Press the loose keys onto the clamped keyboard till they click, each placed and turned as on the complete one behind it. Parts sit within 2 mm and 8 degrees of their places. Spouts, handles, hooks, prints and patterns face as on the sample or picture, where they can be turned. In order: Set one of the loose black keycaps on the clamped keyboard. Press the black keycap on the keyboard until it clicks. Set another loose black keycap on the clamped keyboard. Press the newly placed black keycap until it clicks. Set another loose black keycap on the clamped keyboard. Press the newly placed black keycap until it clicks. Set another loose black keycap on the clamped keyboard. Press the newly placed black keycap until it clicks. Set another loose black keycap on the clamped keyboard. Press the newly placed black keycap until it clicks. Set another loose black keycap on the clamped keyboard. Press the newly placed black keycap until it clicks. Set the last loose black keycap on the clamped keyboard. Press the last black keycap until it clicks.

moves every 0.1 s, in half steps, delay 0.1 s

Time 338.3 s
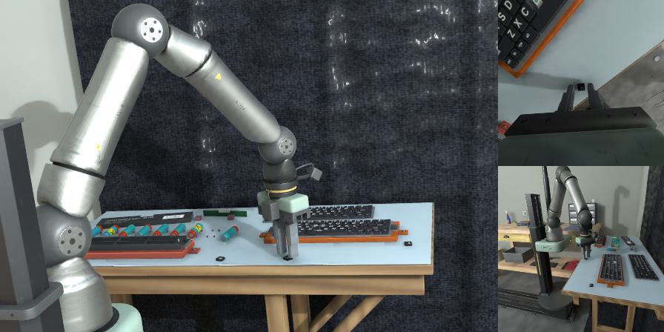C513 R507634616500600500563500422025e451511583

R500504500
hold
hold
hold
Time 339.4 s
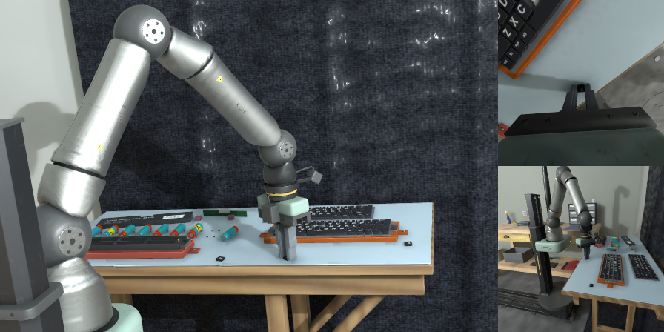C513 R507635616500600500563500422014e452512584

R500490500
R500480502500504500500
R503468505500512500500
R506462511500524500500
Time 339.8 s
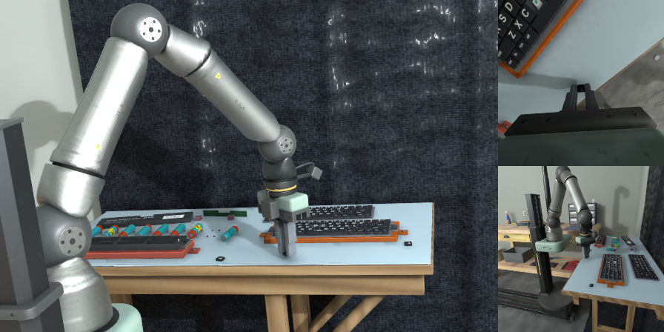C513 R507632616500600500561500420014e450511583

R510464516500538500500
R515474523500556500500
R520486528500572500500
R521496532500580500500
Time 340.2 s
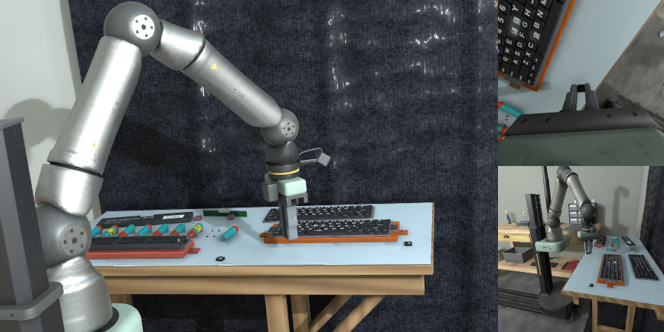C513 R510625620500600500530500404014e447510584

R521500534500584500500
R524500536500586500500
R524500536500588500500
R522502536500588500500
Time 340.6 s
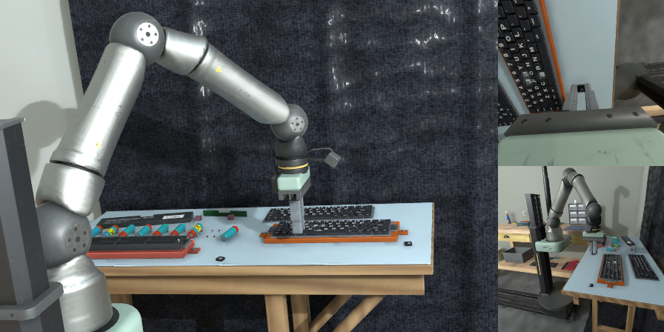C513 R515625628500600500466500406014e447515593

R522502536500586500500
R524500536500586500500
R523500534500588498500
R521500534500586498500
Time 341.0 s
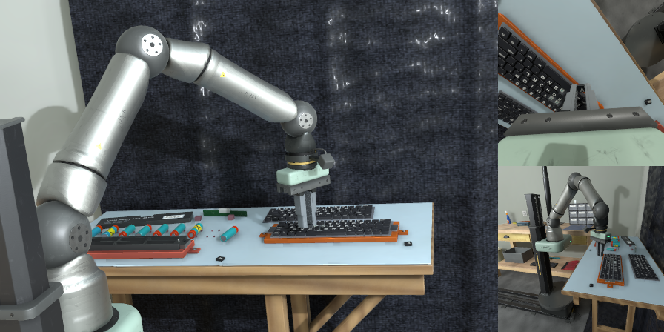C513 R520625636500600500415499447014e448521602

R521500534502584500500
R521500530502576500500
R517500525500564500500
R510500520500546500500
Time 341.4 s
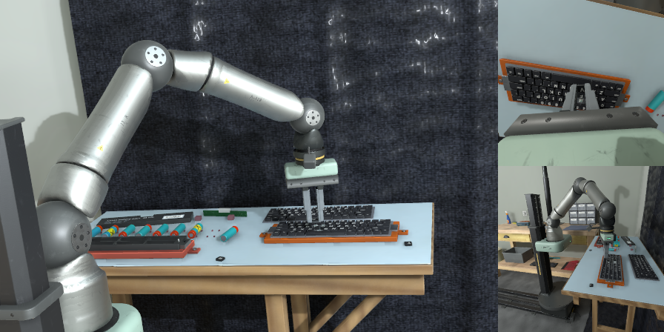C513 R524625643500600500400500504014e448529610

R507502513500530500500
R505500505500516500500
R502500502
hold
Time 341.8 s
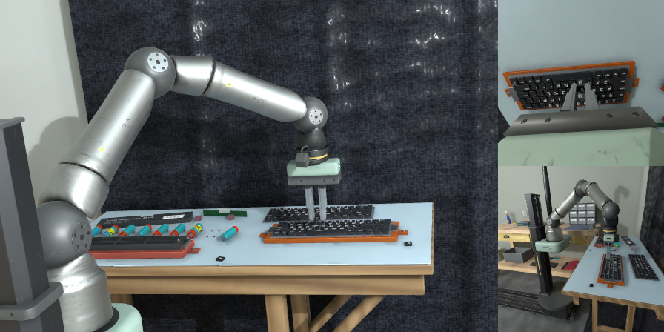C513 R526625645500600500403500524014e448532613

hold
R500510500
R500520500
R500526500
R500524500500502500500
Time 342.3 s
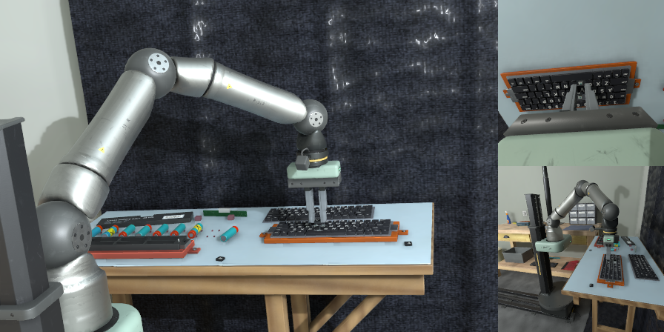C513 R526627645500600500403500523014e449533614

R500516500
R500510500
hold
R500502500500500500506
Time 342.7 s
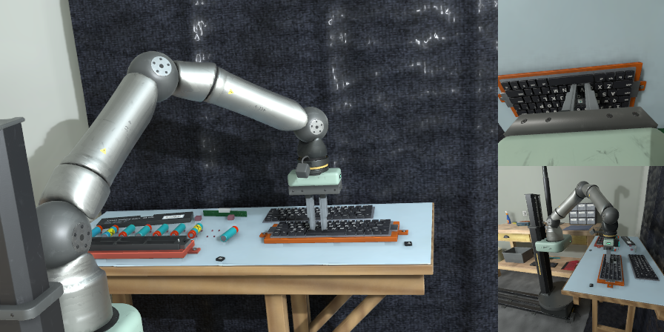C513 R526631645500600500403500524014e449535615

R500500500
hold
hold
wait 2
R500496500
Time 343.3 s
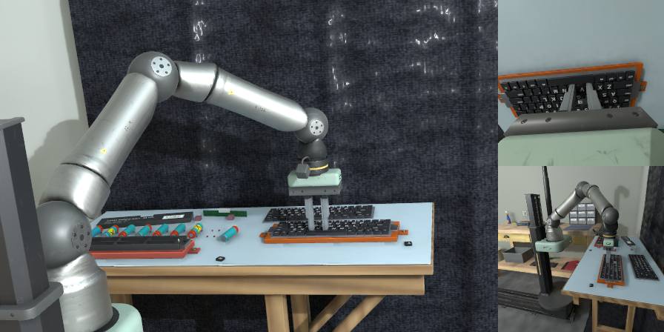C513 R526631645500600500403500524020e449535615

R500494500
R500494500
R500496500
hold
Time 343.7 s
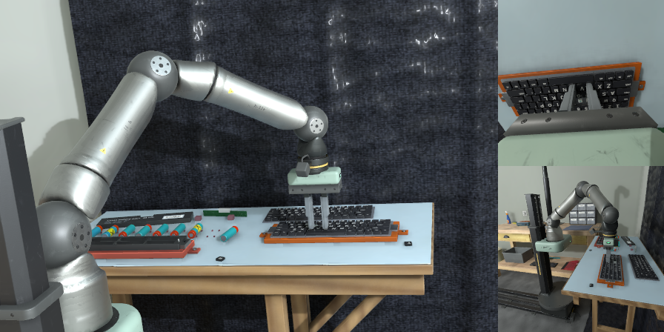C513 R526630645500600500403500524020e449534615

hold
R500500500500500500480
hold
hold
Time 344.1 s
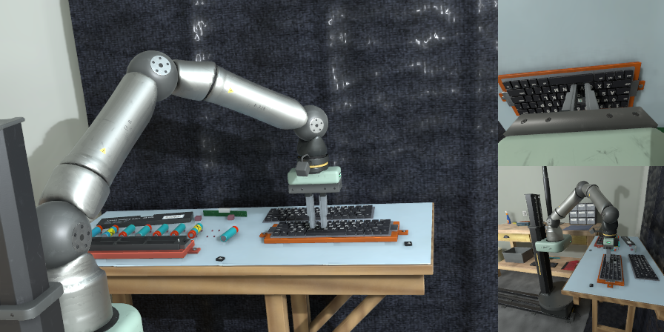C513 R526629645500600500403500524000e449534614

hold
R500502500
R500508500
R500514500
R500518500
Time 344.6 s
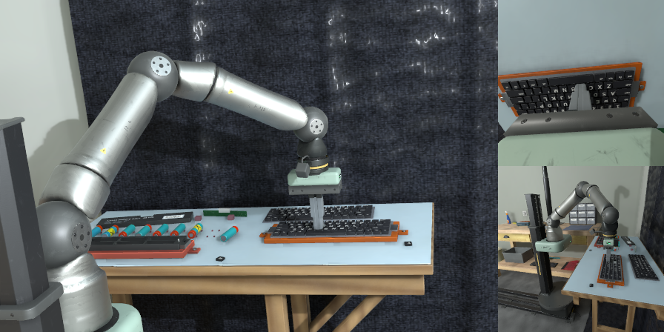C513 R526630645500600500403500524000e449534615

R500526500
R500536500
R500542500
hold
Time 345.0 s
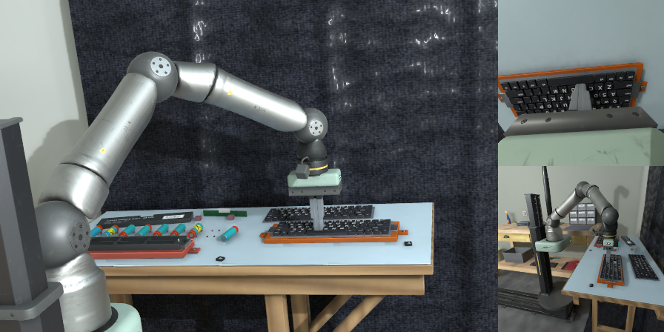C513 R526631645500600500403500524000e449535615

hold
R500520500
R500502500
R502494500
R505486497
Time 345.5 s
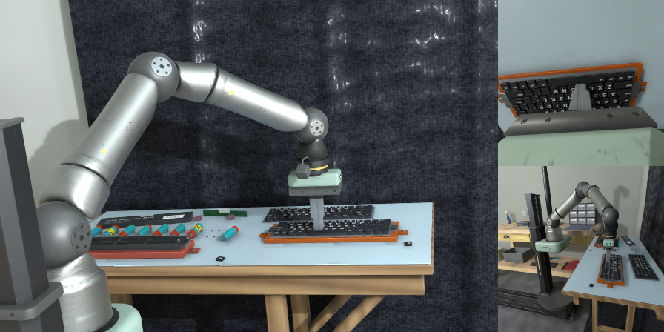C513 R526631645499600500403499524000e449535615

R520480490500498498500
R535478480500496498525
R555486470500494500500
R569494461500492500500
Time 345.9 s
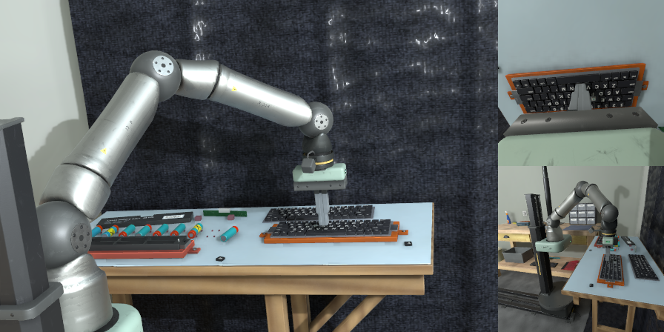C513 R530627643500600500403500523000e451534613

R584500454500492500500
R591500448500490500500
R595500445500490500500
R591500448502490500500
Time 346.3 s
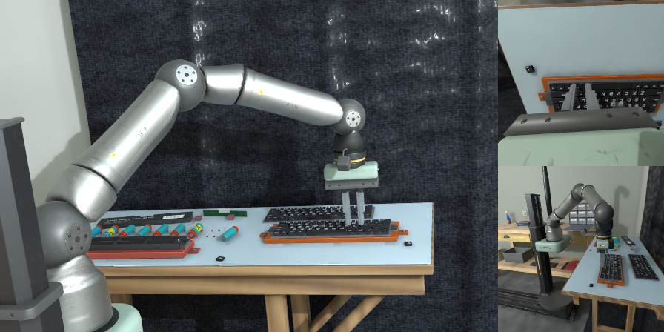C513 R547626633500600499401500516025e465541608

R582504454502492500500
R569508461500494500500
R550512473500494500500
R533518483
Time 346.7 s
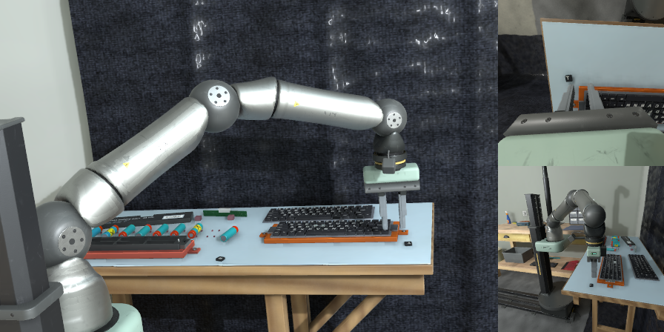C513 R565627623500600500401500510025e479551600

R519524492
R507526496
R500524500
R498520500
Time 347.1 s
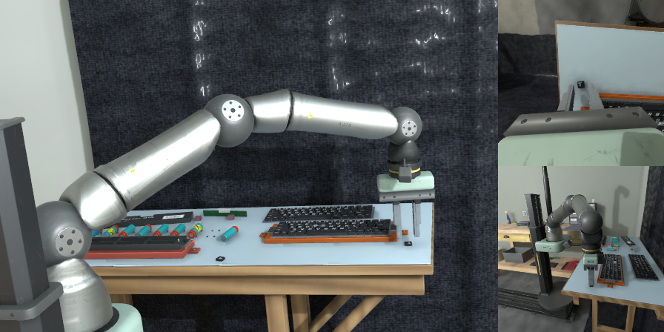C513 R570632620500600500400500509025e484557598

R500514500
R500508500
R500504500
hold
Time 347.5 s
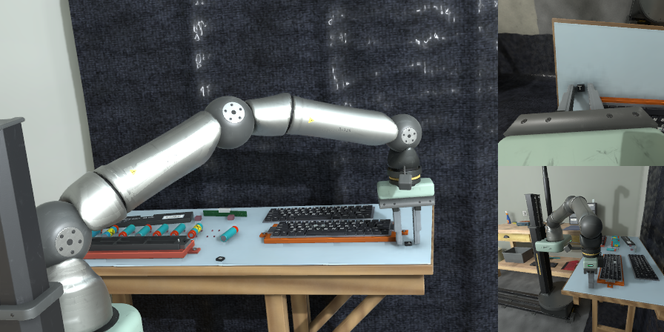C513 R570635620500600500400500509025e484558598

hold
R500500500500500500487
hold
hold
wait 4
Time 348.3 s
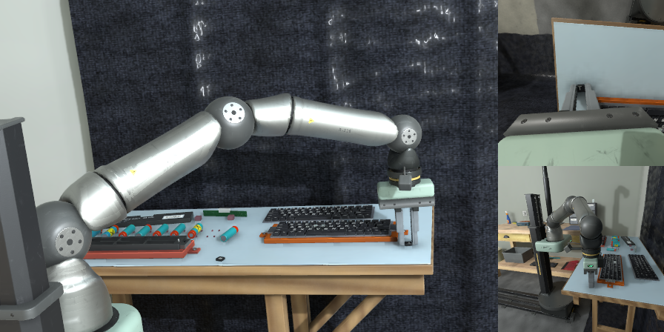C513 R570635620500600500400500509014e484558598

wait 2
R500500500500500500497
hold
R500494500
R500486500500498500500
R496472503500492500500
R491462508500482500500
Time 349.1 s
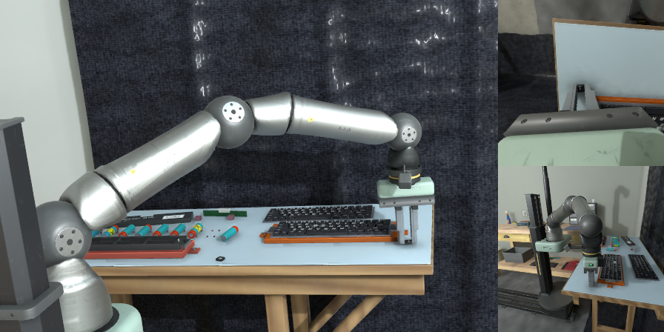C513 R570633620500600500400500508014e484557598

R482462514500466500500
R475470519500450500500
R467480527500432500500
R462490532500418500500
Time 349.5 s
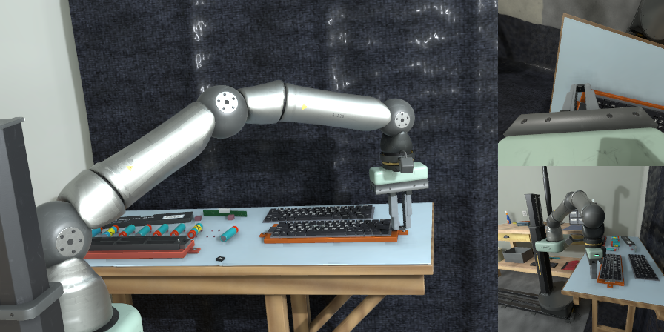C513 R567626623500600500401500484014e481551598

R458498535500412500500
R456500536500410500500
R456500534500408500500
R456500536500408500500
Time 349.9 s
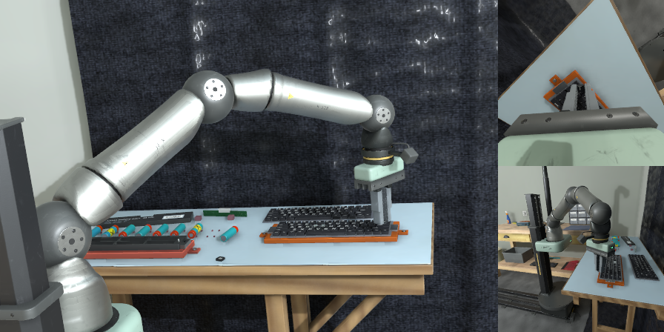C513 R558625631500600500432500427014e475544600

R456500536500408500500
R456500536500408500500
R456500536500408500500
R456500536498408500500
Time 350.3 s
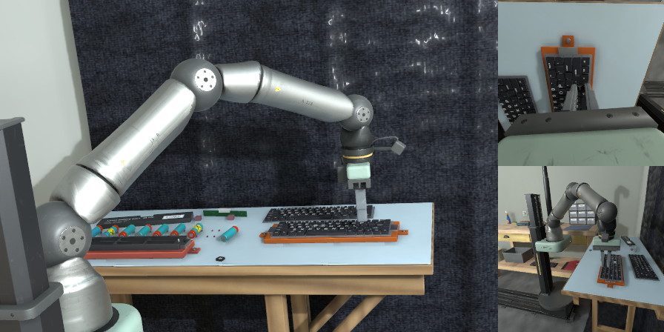C513 R548625638500600500495500400014e471538600

R454500536498408500500
R454498536500408500500
R456500534500410502500
R460500533500416502500
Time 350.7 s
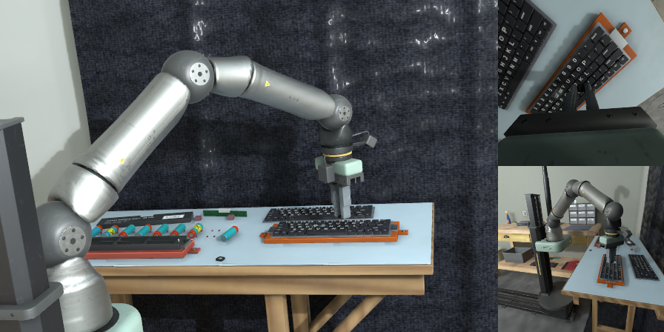C513 R538625646500600500561500421014e467534600

R465500528500428500500
R472500522500440500500
R481500516500460500500
R489500508500476500500
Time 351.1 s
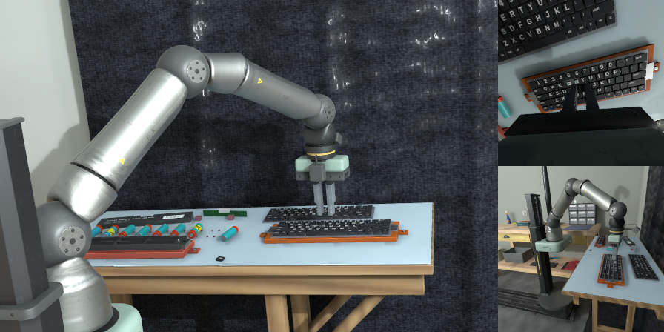C513 R530625653500600500594500465014e466532599

hold
R500500502500498500500
hold
R500500500
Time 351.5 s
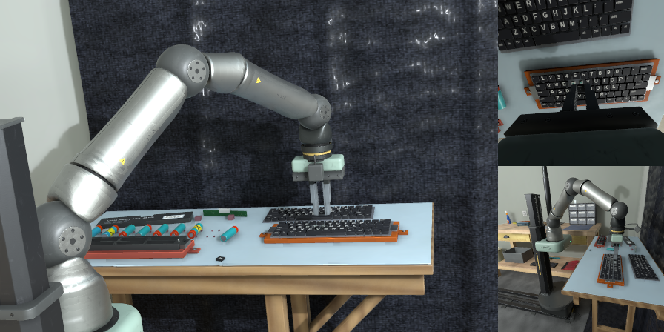C513 R529625654500600500597500476014e466532599

R500502500
R500510500
R500520500
R500524500
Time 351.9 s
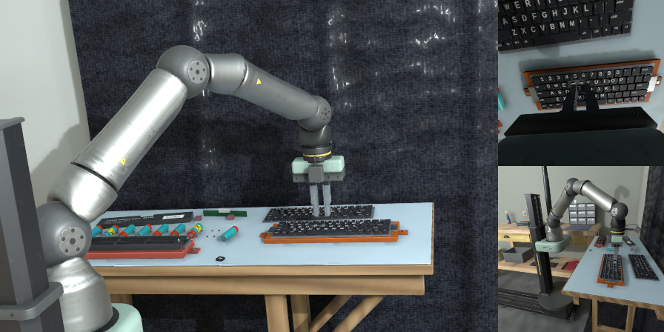C513 R529626654500600500597500476014e466532599

R500522500
R500516500
R500510500
hold
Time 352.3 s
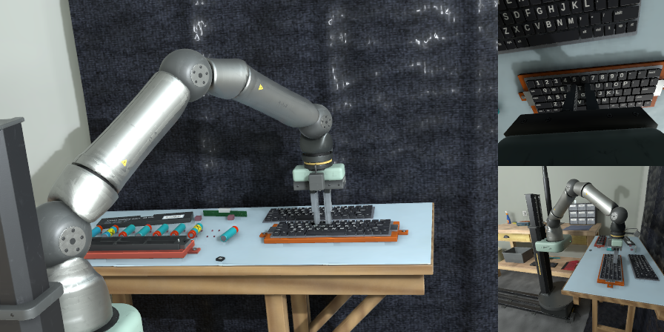C513 R529630654500600500597500476014e467534600

R500500500500500500506
R500500500
hold
hold
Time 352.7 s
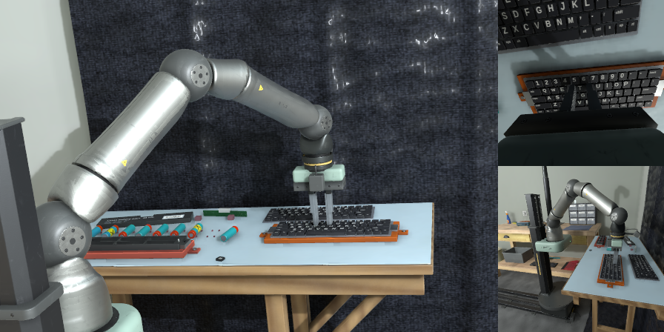C513 R529631654500600500597500476020e467534600

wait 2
R500496500
R500494500
R500494500
hold
R500498500
